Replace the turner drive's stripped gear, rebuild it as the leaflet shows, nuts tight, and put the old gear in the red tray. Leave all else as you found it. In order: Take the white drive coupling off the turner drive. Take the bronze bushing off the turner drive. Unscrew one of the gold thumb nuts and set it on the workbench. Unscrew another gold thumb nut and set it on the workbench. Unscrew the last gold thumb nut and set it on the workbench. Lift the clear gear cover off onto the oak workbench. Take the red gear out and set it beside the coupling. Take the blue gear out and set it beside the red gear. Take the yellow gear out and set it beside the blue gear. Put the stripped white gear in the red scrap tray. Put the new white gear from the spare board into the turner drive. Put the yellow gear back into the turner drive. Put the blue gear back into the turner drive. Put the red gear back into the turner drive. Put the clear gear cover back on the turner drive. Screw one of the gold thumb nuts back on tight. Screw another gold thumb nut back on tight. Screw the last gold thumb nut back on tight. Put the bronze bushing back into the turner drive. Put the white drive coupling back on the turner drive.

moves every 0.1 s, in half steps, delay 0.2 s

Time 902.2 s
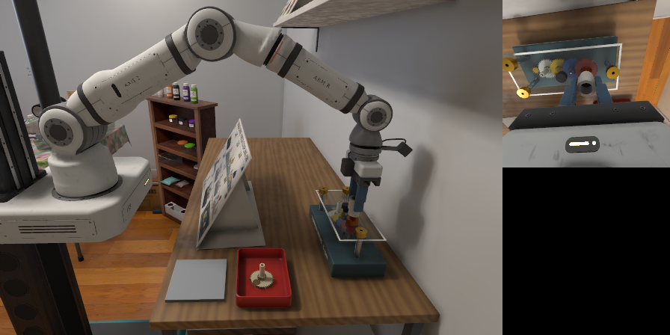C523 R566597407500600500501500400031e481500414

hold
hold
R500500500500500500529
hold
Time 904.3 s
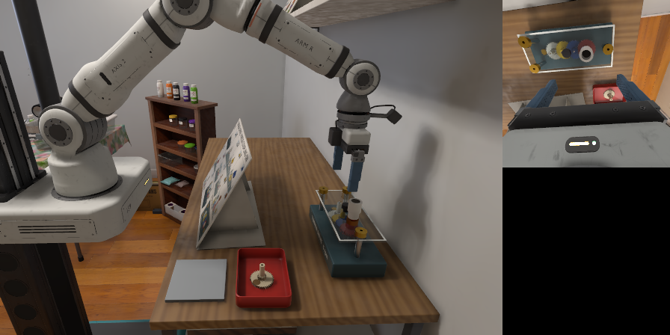C523 R556577408500600500501500400110e469483415

hold
hold
hold
hold
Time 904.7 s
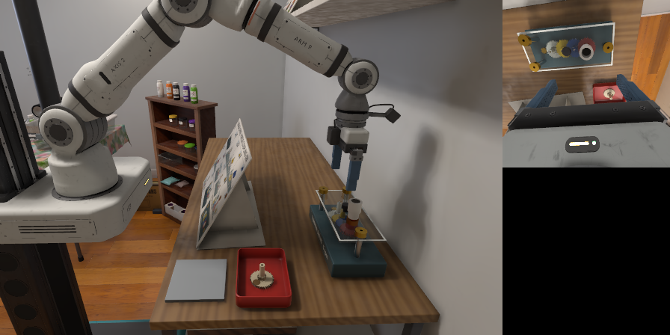C523 R556577408500600500501500400110e470483415

hold
hold
hold
hold
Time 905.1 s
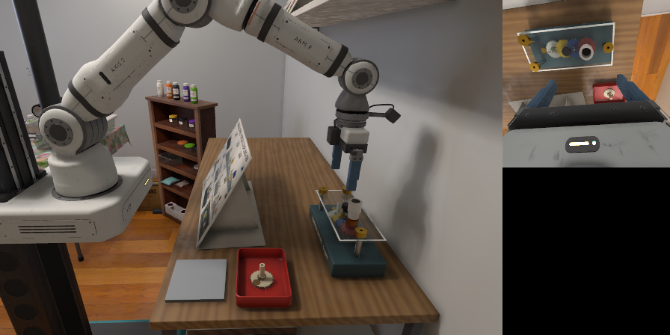C523 R556577408500600500501500400110e470484415

hold
hold
hold
hold
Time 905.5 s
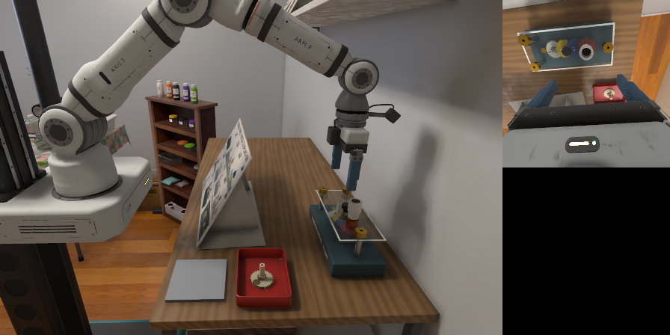C523 R556577408500600500501500400110e470484415

done
